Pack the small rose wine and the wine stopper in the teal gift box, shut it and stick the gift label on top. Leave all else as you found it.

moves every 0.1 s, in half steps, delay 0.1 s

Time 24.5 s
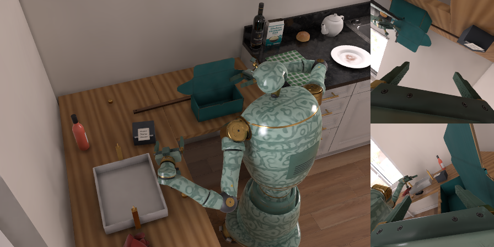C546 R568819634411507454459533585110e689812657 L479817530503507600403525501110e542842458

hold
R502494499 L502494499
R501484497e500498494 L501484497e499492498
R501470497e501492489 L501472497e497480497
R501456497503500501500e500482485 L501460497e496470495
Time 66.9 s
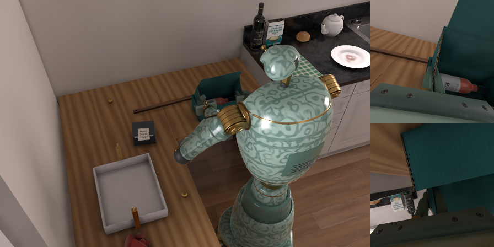C546 R575839639476533591403498475016e659830597 L517838622470531590595498532002e495823511

R510486465500498500540
R511470455497494497540
R505454456495486491540e505502496
R489438478491474484514e498484526
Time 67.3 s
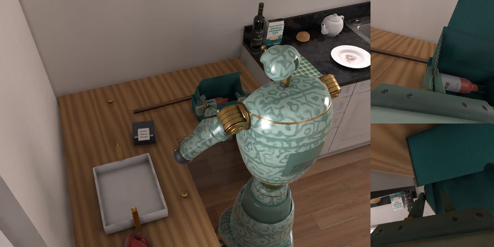C546 R576834630472535589405500470061e661832594 L517838622470530590595498532002e495823511

R473426496489462478500e491468551
R463416491492452475500e480462557
R460408473496446474500e470462551
R459406465500444473500e459460549
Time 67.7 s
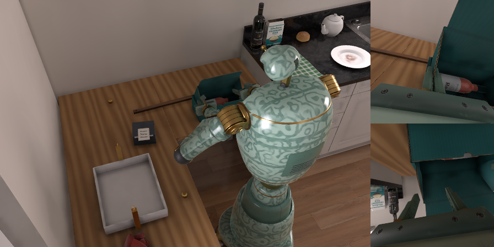C546 R571820628455545577417511445066e657825605 L517838622470531590595498532002e495823511

R459408465504444472500e453452549
R457418478504446472500e452440553
R456430495503448470500
R450442516500448466500
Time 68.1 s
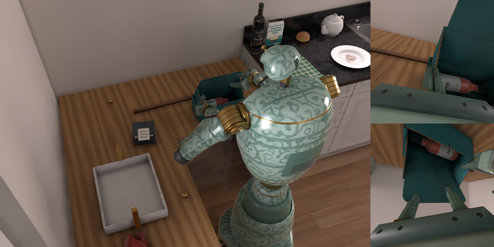C546 R562801623439555557449527418066e647812616 L517838622470531590595498532002e495823511

R448454534499452463500
R445464545495454459500
R447474551495456458500
R452482547494460460500e442428514
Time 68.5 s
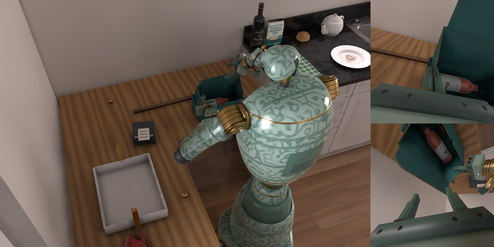C546 R551792630441573534488534407066e637794625 L517838622470531590595498532002e495823511

R460486540495464466500
R467492529497470470500
R474496523498476475500
R482498516498484482500
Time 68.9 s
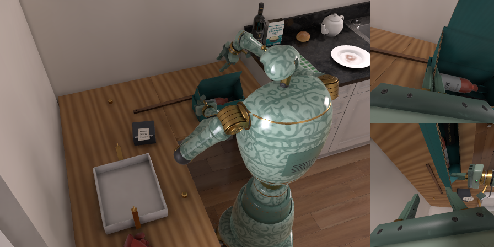C546 R543789638454587518520530407066e626781625 L517838622470531590595498532002e495823511

R490500509498488488500
R497500505
hold
hold
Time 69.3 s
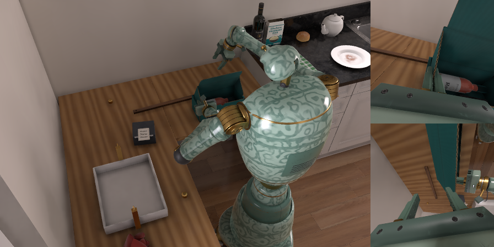C546 R541789640460590514529527408066e623778624 L517838622470531590595498532002e495823511

R500500500
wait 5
R501500502
hold
hold
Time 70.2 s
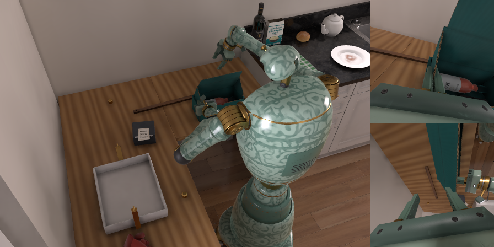C546 R541789640460590514529528408066e623778624 L517838622470531590595498532002e495823511

hold
R504518499
R508536498
R512552490502498499500
R512558477504498501500
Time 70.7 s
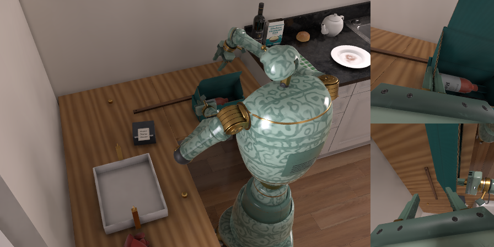C546 R541794640460590515529528408066e625784624 L517838622470531590595498532002e495823511

R512558465505500503500e520556489
R512556458e519556488
R510566465502500499500e516554484
R504576480 L504504499
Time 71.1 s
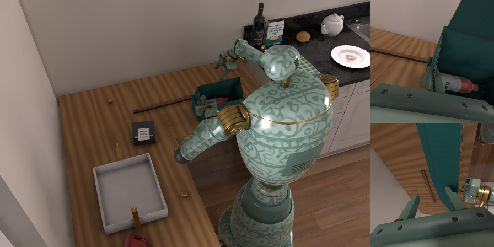C546 R544808632459589517529530409066e629794622 L517838622470531590595498532002e495823511

R499580496
R496576508500500500487
R495562512
R497544516
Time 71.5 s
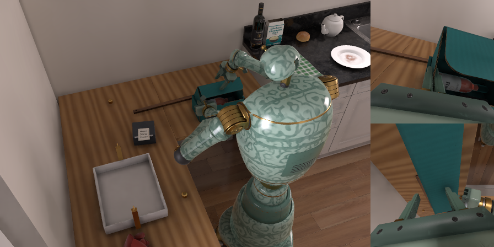C546 R544821632459590516529530409053e632803618 L517838622470531590595498532002e495823511

R499526509
L504502499496502499514
hold
L502502499
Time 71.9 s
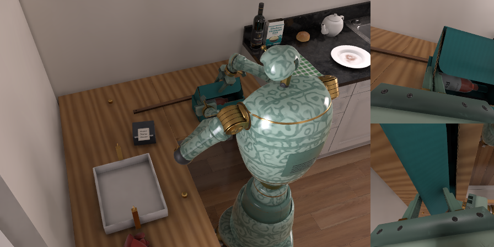C546 R544825633459590516529530409053e632804617 L518839621470532590595498532016e495823511

R499502504
L499500498
L505494484
R501502502504500501500 L512486465
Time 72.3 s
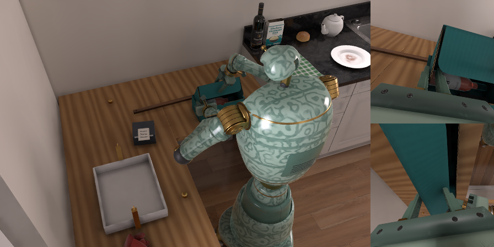C546 R543825633459590516529530409053e632804617 L518839621471533590595499532016e495823510

R501508497509500501500 L513476441
R502514493514500504500 L505470425
R505522488521502506500 L484470423e467458435
R506530486526502509500 L464470432e455440439
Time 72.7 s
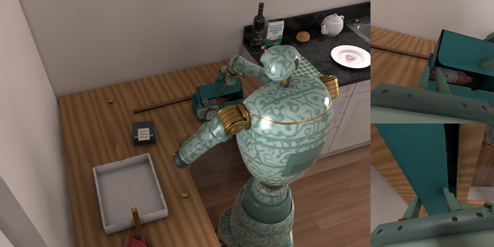C546 R544827631456587525528539412054e634808616 L518833606471533590595499531016e491819499

R507536483530500509500 L461476450
R507538483533500511500 L473484467
R507536483533500511500 L484492484
R508532480530500509509 L494496496
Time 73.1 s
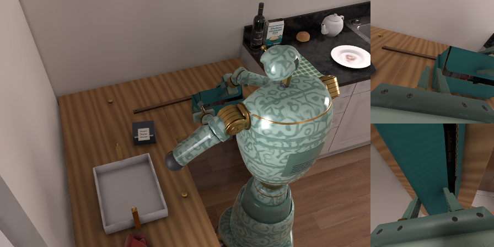C546 R545834627450575543524560424054e641816611 L512829598471533590595499531016e485809491

R512528467521500506500
R517526455512500505500
R516536457507500502500
R510550472504500501500
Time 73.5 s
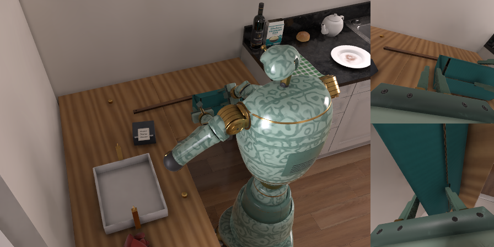C546 R548838621447568551522569431064e645822607 L512829598471533590595499531016e485809491

R503552484502500499500
R503556491
R501538497500500500500
R502528499
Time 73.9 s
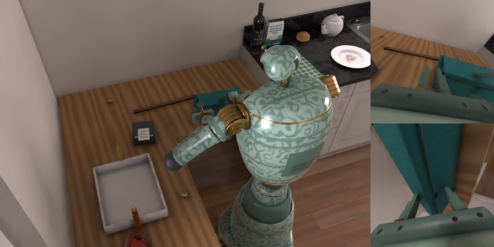C546 R549848617447567553522571433064e647824604 L512829598471533590595499531016e485809491

R500514500
hold
hold
hold
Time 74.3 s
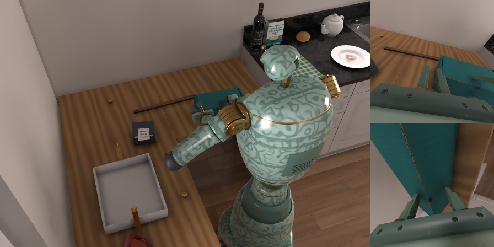C546 R549850617447566553521571433064e648824604 L512829598471533590595499531016e485809491

hold
L498500501
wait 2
L500500500
hold
R502502499 L497500499500500500514
R503484495 L493504498497496503500
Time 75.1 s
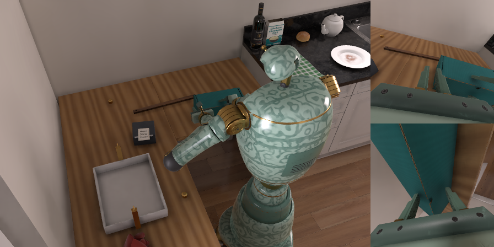C546 R549850617447566553521571433064e648824604 L512829598471533590595499531016e484809491

R505460490499500498460 L484506497492492509500
R508430485501492497460 L475508495486488515500
R511414488504482494460 L466512492481486521500
R523420514507466489477 L456514487474482525500
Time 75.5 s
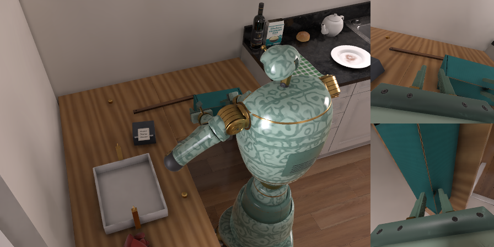C546 R550840615446566551525571434009e647823605 L508831597463536585593508537030e486811492

R537436537510454484500 L446514482469478529500
R547456554511448482500 L440510477464474532500e512522525
R547468556512448484500 L436508472458474532500e514524529
R538478547513454489500 L433506467453474532500e513522527
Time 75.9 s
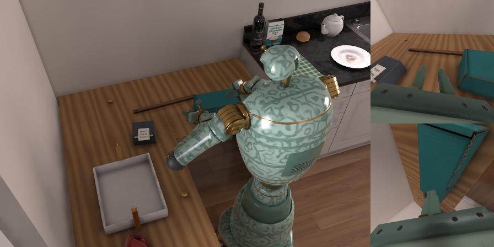C546 R557828623439570537552571452000e661809619 L496834594442543569581537546030e488815497

R529482531512462492500 L429504462450474528500
R518488517509474495500 L426500461450476527500
R511492509505484496500 L423498457448476523500
R506498504504492499500 L420496454445476520500
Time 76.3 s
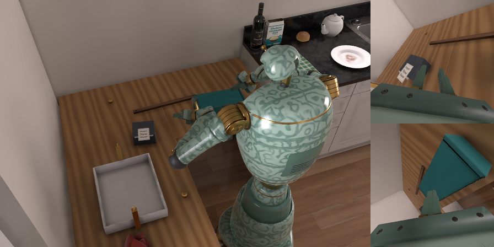C546 R563825629435571527565571472000e669803622 L479835585421549537561570538030e490818501

L420494452447476517500e508508518
L424492453450478514500e500502515
L428492454455480510500
L439494461460484506500
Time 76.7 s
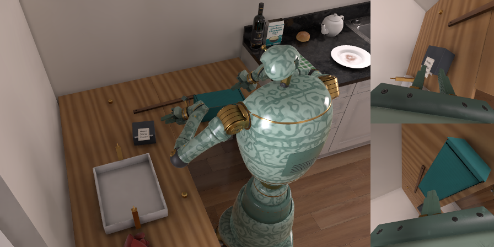C546 R563825629434571527565571474000e669802622 L465834577413549510550585520030e491819504

L448494468468486506500
L463494476478490505500
L476496483486492502500
L489498491492496501500
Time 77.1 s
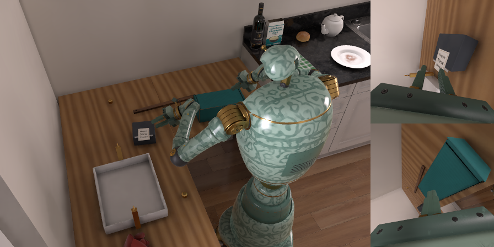C546 R563825629434571527565571474000e669802622 L455833571411546492545589506030e491819505

L497498497
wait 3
L500500500
hold
hold
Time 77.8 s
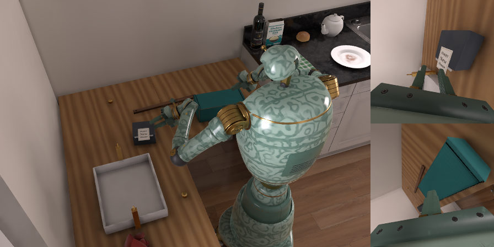C546 R563825629434571527565571474000e669802622 L454833571411545490545589505030e491819505

L500512494500500506500
L500530485499500515500
L499548477497500522500
L500558475498498526500e500498485
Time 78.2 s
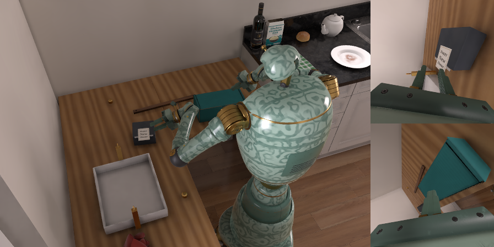C546 R563825629434571527565571474000e669802622 L454840567407535489534594504030e491819503

L494556475497498524500
L484546478498500520500
L471532482498500513500
L462516487
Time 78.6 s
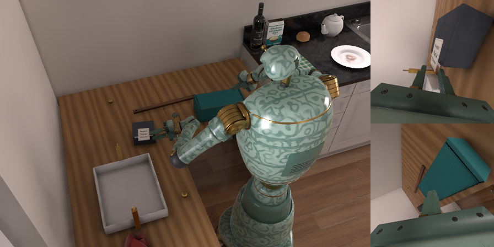C546 R563825629434571527565571474000e669802622 L450849564403522488522598503030e490818501

L460506492
L467504494
L480500496
L493498498500500500500
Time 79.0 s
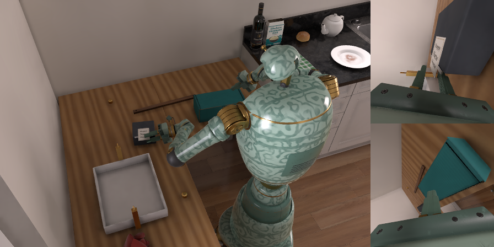C546 R563825629434571527565571474000e669802622 L444850563403522488522598503030e487815501

hold
L502500499500500500470
hold
hold
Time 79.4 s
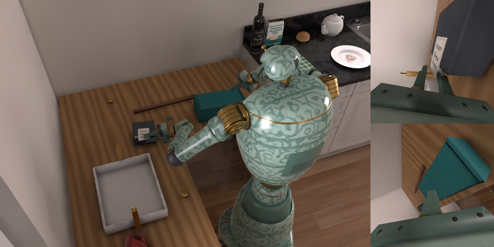C546 R563825629434571527565571474000e669802622 L444850562403523488522597502001e487815501

hold
R502498499 L502496499
L500480500
L500460500
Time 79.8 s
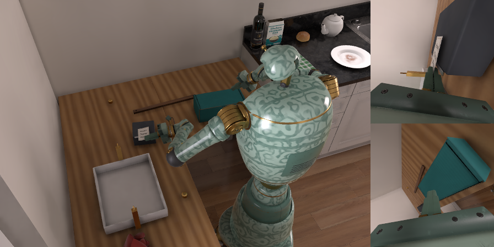C546 R563825629434571527565571474000e670802622 L444847563403522488522598503000e487814501

L500452500e487486494
L502456499
L500472500
L500488500
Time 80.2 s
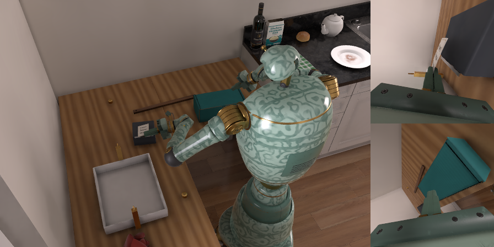C546 R563825629434571527565571474000e669802622 L444840563403522488522597503000e485812499

hold
hold
L512494511500506500500
L526490523498516501500
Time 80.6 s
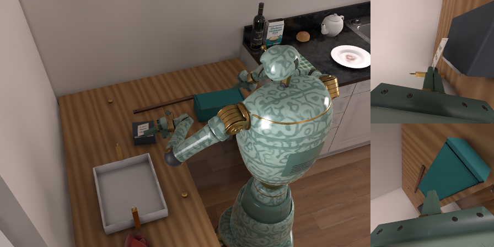C546 R563825629434571527565571474000e669802622 L445839563403522489522598502000e485812499

L541484537497526503500
L556478549495534504500
L576474566492546507500e488484514
L592472578490554507500e484480522
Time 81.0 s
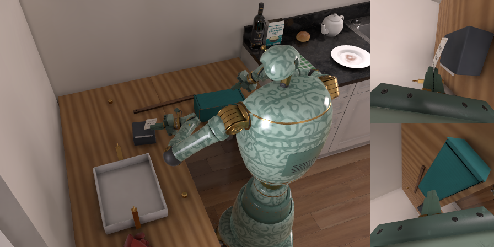C546 R563825629434571527565571474000e669802622 L459834576403519517517598491000e483810501

L605474584487556511500e489488531
L613476586486558515500e494494540
L618476586485558519500e497498549
L622478585486556521500e501500556
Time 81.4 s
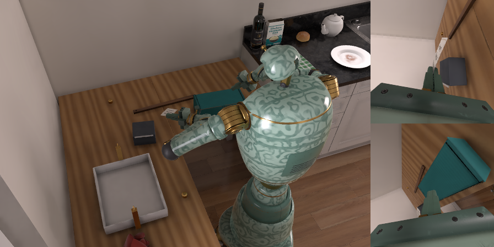C546 R563825629434571527565571474000e669802622 L480830591414513549502598479000e482809509

L623480582485552524500e506502565
L628482579485552526500e510500570
L629484576486550528500e514496575
L629486574486548528500e515492579
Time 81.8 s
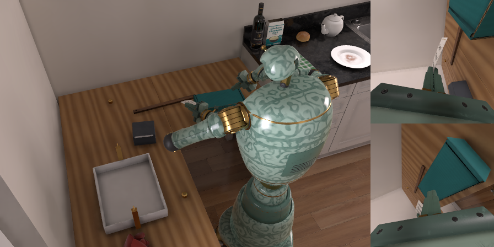C546 R563825629434571527565571474000e669802622 L506826607434505575476593473000e484809523

L629488570484548528500e518488582
L625492563483546526500e519482580
L609494553486540521500e518478570
L587498542487534517500e514478556
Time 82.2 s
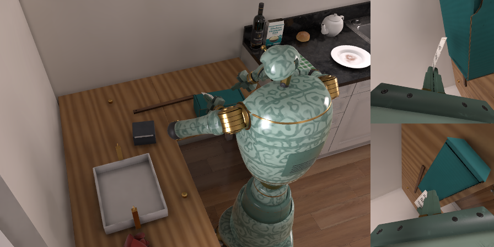C546 R563825629434571527565571474000e669802622 L531824619460504591451583475000e489807539

L564502528490526514500e509480541
L542502518492518509500
L521500508
L507500502
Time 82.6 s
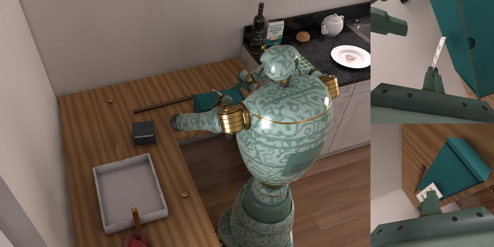C546 R563825629434571527565571474000e669802622 L540824623472507596442578477000e490804545

hold
hold
hold
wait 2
R489512504 L502514506
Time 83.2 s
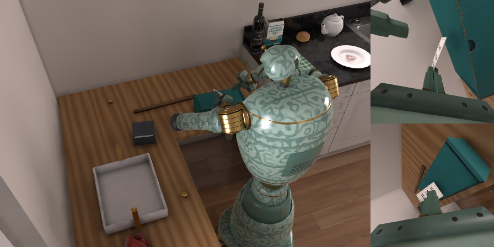C546 R563825629434571527565571474000e669802622 L541825624472507596442578477000e490804545

R477524507 L502530512500502500500
R463538510 L502542518
R457544511 L502544520500502500500
R462544512 L501540516
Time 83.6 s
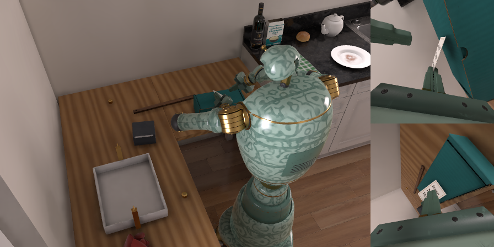C546 R558831631434571526566571474000e664806621 L541831627473507596442578478000e493806547

R471538509500500500500 L502532512500502500500
R483532505 L502518506e505500509
R490528501
R496526501
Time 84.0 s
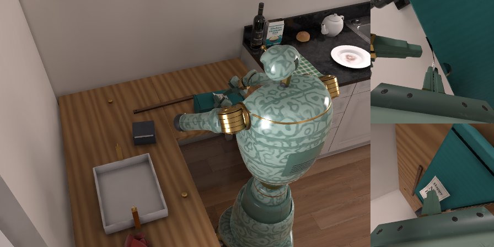C546 R552839633435571526566571474000e660809619 L541837629474506596442578479000e494807548

R500524500
R501516497
hold
hold
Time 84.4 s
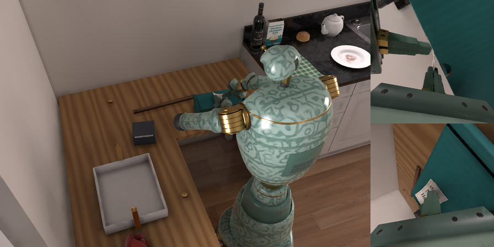C546 R552842633434570527565571474000e660810618 L541837629473506596442578479000e494807548

hold
L503496501500500500516
R502506499 L504494501
L503494501
